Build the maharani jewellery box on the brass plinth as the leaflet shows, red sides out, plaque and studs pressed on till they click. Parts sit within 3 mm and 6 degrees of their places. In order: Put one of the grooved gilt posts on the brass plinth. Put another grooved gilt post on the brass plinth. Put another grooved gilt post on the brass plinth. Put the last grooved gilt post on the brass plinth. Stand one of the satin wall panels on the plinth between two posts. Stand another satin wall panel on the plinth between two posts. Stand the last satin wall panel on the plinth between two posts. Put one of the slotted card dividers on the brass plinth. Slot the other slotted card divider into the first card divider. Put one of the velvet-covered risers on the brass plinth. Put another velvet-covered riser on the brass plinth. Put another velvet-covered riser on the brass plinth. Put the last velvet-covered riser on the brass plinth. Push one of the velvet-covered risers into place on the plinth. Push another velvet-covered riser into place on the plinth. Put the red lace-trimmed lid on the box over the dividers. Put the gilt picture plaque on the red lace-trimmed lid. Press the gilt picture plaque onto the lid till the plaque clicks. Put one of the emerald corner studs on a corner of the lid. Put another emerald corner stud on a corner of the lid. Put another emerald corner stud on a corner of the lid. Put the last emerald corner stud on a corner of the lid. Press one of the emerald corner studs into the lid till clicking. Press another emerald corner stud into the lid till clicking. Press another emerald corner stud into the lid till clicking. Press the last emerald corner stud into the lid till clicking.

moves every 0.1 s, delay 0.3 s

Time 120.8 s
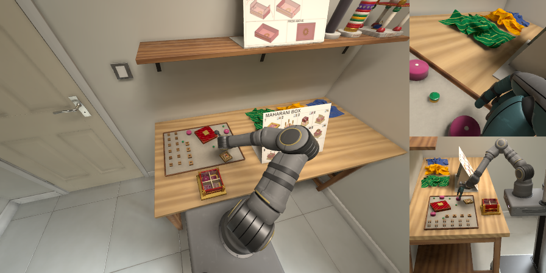C548 R540668385484591539592500539033t513508605i513570605m505537562e567577311

Ri500495500
Rt500504500i500494500
R500498500t500504500i500494500
R499489499500501500500t500504500i500494500
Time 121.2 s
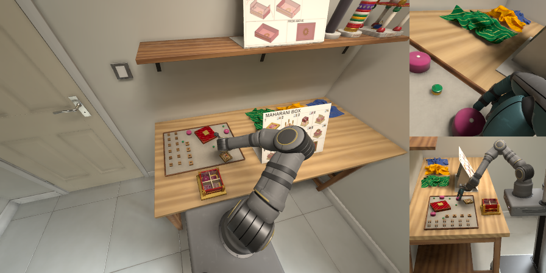C548 R539672385484591539592500539024t513514605i513564606m505537562e567579313

R498478495500503500500t500503499i501496499
R491469481500509500500t500507498i501493498m500500498e494479488
R484465465499516500500t500509498i501492498m500500497e489477488
R477465452499523500500i501492498e484477491
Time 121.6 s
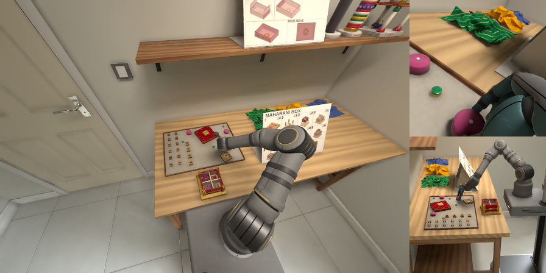C548 R539668384484590539593500537021t513515605i513561606m505537562e566577312

R474468446499527500500t501509499m500500497e479479495
R471474442500529499500m500500497e477485500
R470481439500530499500e476492506
R470489438499531500500m500500497
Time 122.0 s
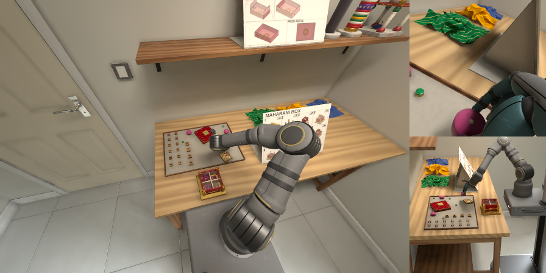C548 R532656369494591542599501513020t513516604i513560605m505537559e561568308

R470495437499531500500
R471499439499530500500
R473502444499528499500m500500498
R479507457499522500500
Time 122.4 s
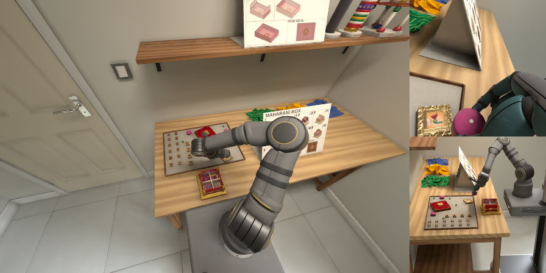C548 R521651347510590541597501475020t513516604i513560605m505537556e552566311

R486510472499515500500
R494509486m500501499
hold
R500501499500501500500
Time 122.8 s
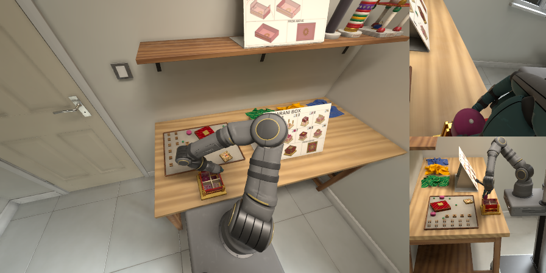C548 R514652331521590537587500451020t513516604i513560605m505537554e545567315

hold
hold
R500501501
R499503501e501505504
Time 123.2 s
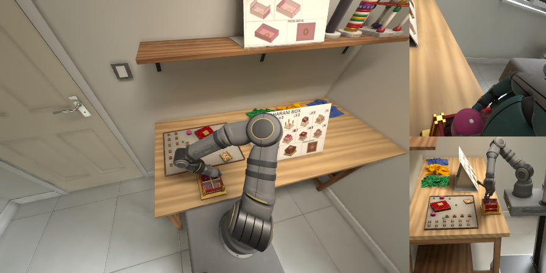C548 R513654328523590536585500447020t513516604i513560605m505538553e543569317

R499504501
R500504500
R500508500
R500512500
R501515501
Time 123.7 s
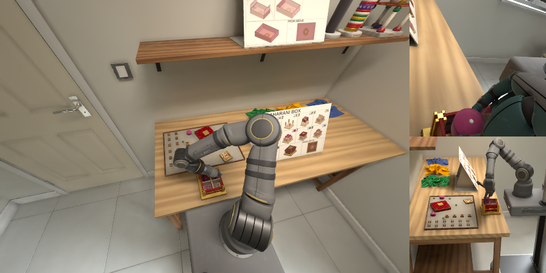C548 R513655328523590536585500447020t513516604i513560605m505538553e543570318

R501514501
R500510500
R500505500
hold
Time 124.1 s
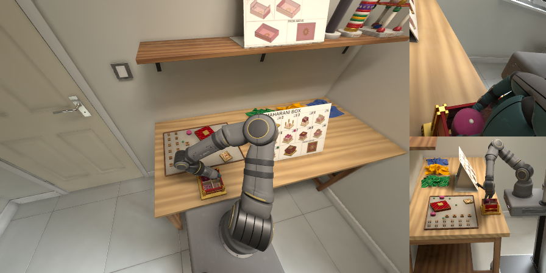C548 R513659328523590536585500447020t513516604i513560605m505538553e541573320

hold
hold
Rt501504499i500496499
Rt501500500i500499500
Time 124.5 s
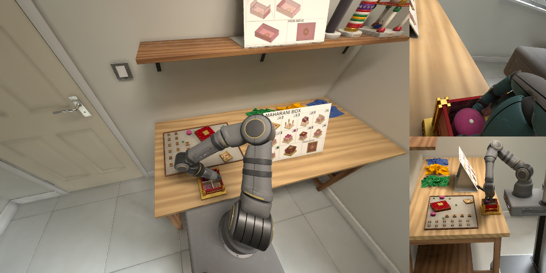C548 R513661328523590536585500447020t513516604i513560605m505538553e541574321

Rt500499500i500501500
Rt499498500i500502500
Rt499498500i500502500
Ri500502500
Rt499497500
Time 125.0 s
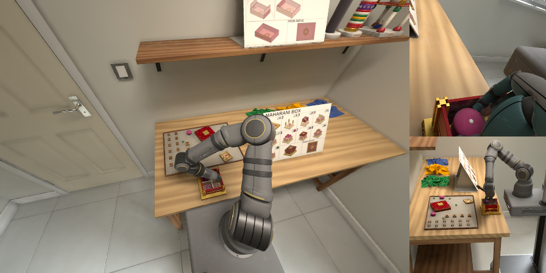C548 R513661328523590536585500447023t514515604i513562605m505538553e541574321

hold
R500497501
R500491501t499497500
R501485500
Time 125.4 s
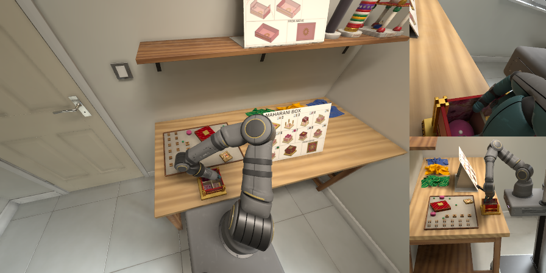C548 R513661328523590536585500447024t513514604i513563605m505538553e541574321

R501482500t500499500
R501485500t500501500
Rm500499502
Ri500501500m500500505
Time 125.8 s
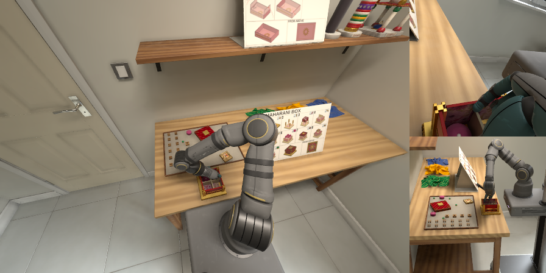C548 R513657328523590536585500447027t513512604i513564605m505538553e542571319

Rt500501500m500500505
Ri500501500m500500505
Rm500500504
R498499506500498500500t500495500i500506500m500499504
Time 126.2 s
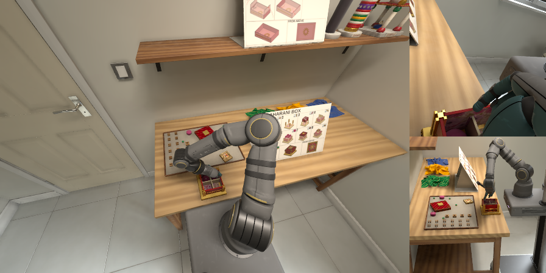C548 R513655328523590536585500447026t513512604i513564605m505537557e542570318

R494497515500494500500t500494500i500507500e499504504
R488497529500488500500
R482498543500481500500
R477499554500476500500
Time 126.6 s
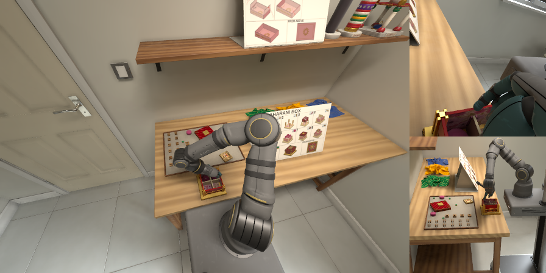C548 R512654330522591537586500449031t513510604i513569605m505536562e542570318

R474499559500474500500
R473499562500473500500e490511509
R473500563500472501500e492512509
R473501564501471501500e492512509
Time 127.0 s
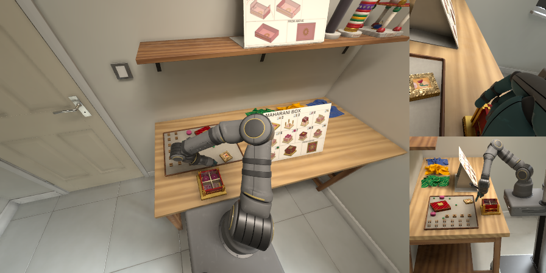C548 R504654348511591540596500473034t513507604i513572605m505536562e538573321

R473502563501471501500e492513508
R473505563501472500500e491515509
R473509563501472500500e491519510
R473513563501472501500e491522511
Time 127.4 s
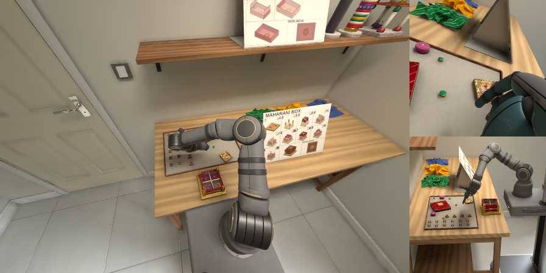C548 R495655368498591541600500504034t513507604i513572605m505536562e536577324

R474517562501472501500e490525511
R475518560501473501500e489528511
R476518557501475501500e487530510
R480517548501479501500e487529508
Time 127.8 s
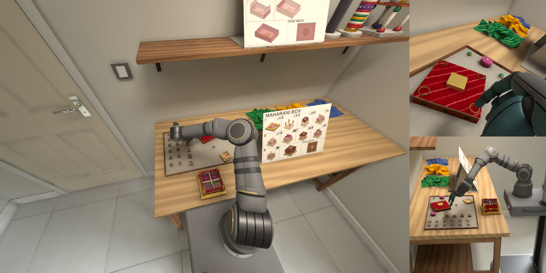C548 R483659394483591537591500541034t513507604i513572605m505536562e531586328

R485515536502484501500e489523505
R491510522502490500500e493517503
R495505511e497509501
R498501504500498501500
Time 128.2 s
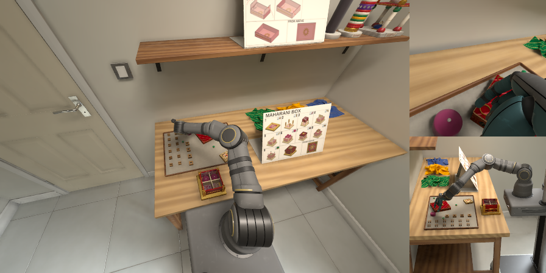C548 R476665411474591532578500563034t513507604i513572605m505536562e527594331

R500500501500499501500
hold
hold
R500506499t500506500i500494500
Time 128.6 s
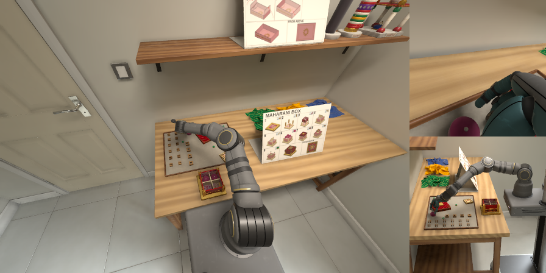C548 R474668415472591531574500568034t513507604i513572605m505536562e525599332

R499512498
R499513499
R499509500t500504500i500495500
R500505500t500504500i500495500
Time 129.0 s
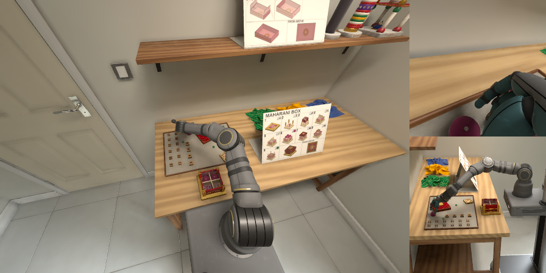C548 R474670414471591531574500568029t513511604i513567605m505536562e525600332

Ri500495500
Rt500504500i500495500
R501498500t500501500i500501500
R502488499500499500500t500503500i500497500
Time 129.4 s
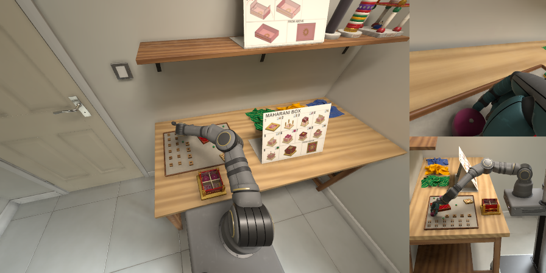C548 R474672414471591531573500568022t513514604i513563605m505536562e524601332

R503478497501497500500t500507499i501493499m500500498
R507474488503487498500i501492499m500500497
R511476477505475497500t500509498i501491498
R516481468506467496500m500500497
R518485464506464496500m500500497e551463480
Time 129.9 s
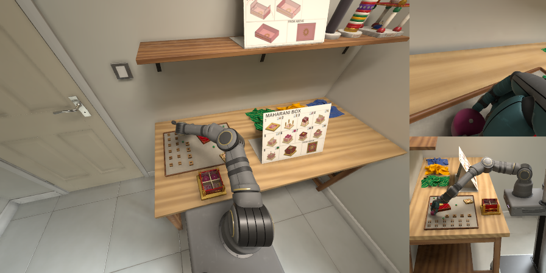C548 R474667414471590531572499570020t513516605i513561605m505536561e528596332

R517488463506463497500t501509499e550471477
R517488463506462498500m500500497e548476474
R517488463506461499500e547482472
R518488463506461499500e546489471
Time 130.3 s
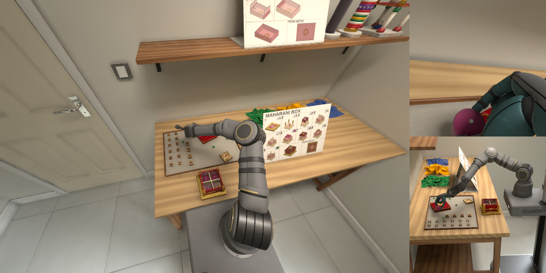C548 R478661404465590526544491589019t513516604i513560605m505536558e541585327

R517488464505462500500m500500498
R517488465504462501500
R517490465503462502500
R517492465503461502500
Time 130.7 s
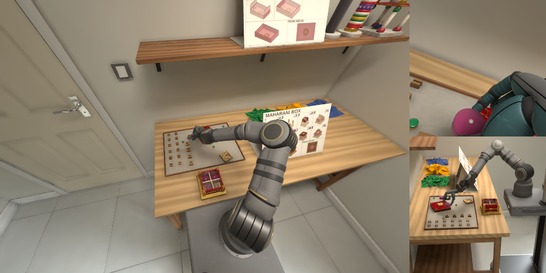C548 R485656389457589513491481598019t513516605i513560605m505536555e563577314

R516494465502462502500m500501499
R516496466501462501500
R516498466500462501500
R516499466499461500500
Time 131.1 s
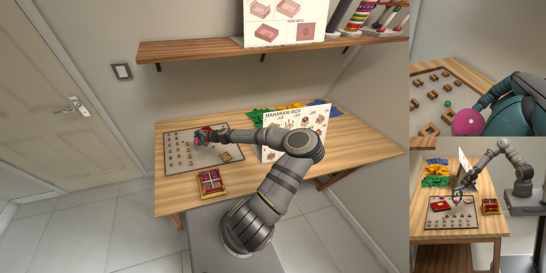C548 R491653375453588495448477582019t513516605i513560605m506536554e573578306

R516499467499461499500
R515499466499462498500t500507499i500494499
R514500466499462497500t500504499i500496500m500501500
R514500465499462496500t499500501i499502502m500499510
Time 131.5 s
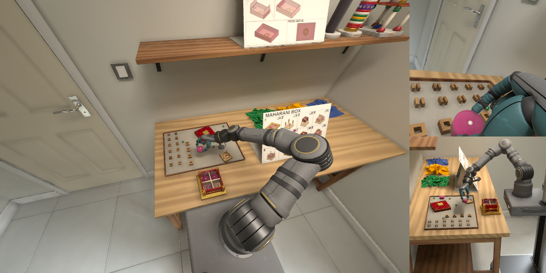C548 R496652361460588475416476549012t513522604i514555604m505537553e575580306

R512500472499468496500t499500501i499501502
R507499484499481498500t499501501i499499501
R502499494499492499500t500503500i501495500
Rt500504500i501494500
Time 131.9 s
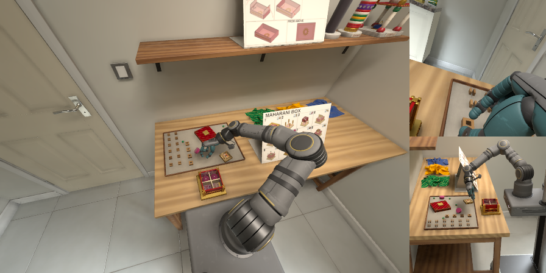C548 R501652349477589461403479510006t513526603i513552604m506537555e573581308

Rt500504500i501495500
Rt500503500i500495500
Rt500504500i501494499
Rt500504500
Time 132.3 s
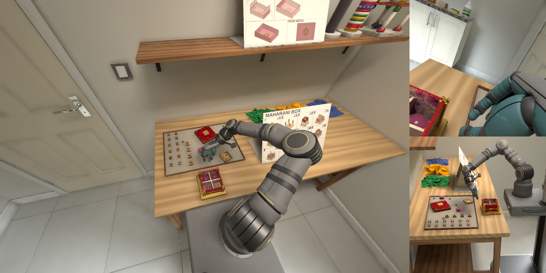C548 R503652345486589457402482494002t513528604i514548606m506536563e572580310

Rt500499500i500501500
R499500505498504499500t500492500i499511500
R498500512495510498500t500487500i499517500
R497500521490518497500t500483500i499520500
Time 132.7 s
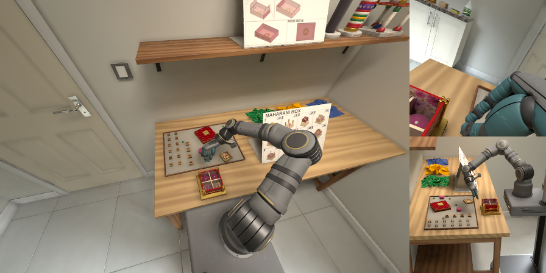C548 R503652345486589457402482494000t513532604i514543605m506536563e572580310

R496501529486524497500t500482500i499520500
R496502534484529498500t500486500
R495504536483531499500
R496510536482532501500i500503500
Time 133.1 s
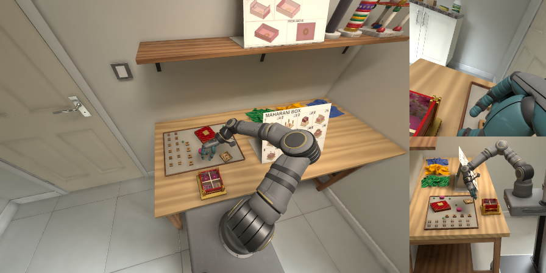C548 R502652350481586452402484510019t513518604i513561605m505536563e570582312

R496517536482532503500
R497526535483532505500
R496532533484531506500
R497532526488526505500
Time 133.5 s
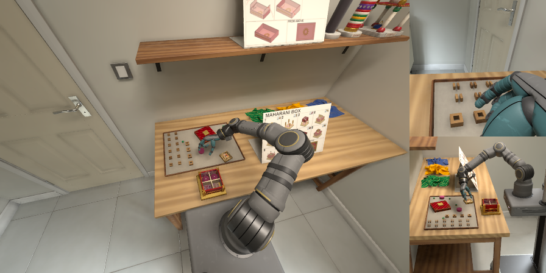C548 R500653361465576445411491545034t513507604i513571605m505536563e570585315

R498527519491520504500
R499517511496512503500
hold
hold
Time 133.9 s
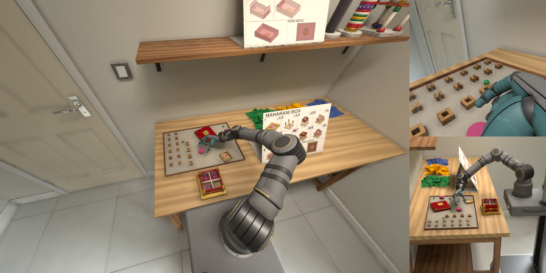C548 R498664374437560450437499578035t513507604i513572605m505536563e571596318

R500500500500500500500
hold
hold
hold
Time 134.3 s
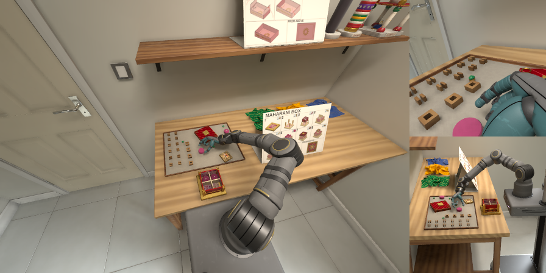C548 R498667376433557453443500582035t513507604i513572605m505536563e572598318

R497506498t500505500i500496500
R495513497t500506500i500495500
R495516497i500495500
R498513499t500504500i500495500
Rt500504500i500495500
R500503500i500495500
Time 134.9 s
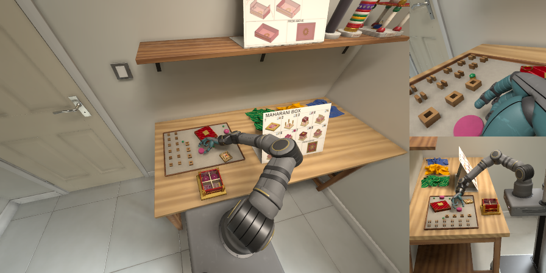C548 R497670375433557453443500582029t513511604i513568605m505536563e572601319

Rt500504500i500495500
R500499500t500504500i500495500
R500497500t500501500i500498500
R500495500t500505499i501495499m500500498
